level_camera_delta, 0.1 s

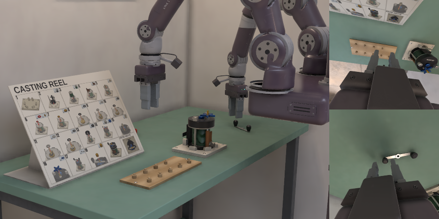R 292 445 2000, 1 100 -1, 43 -1 -90, 38. L -41 311 1524, 0 100 -1, 58 1 81, 32. Base. Camera 1348, 0 21 98, 100 -1 0

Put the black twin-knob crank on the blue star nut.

R500505500 L500500500500500500500 B500500500
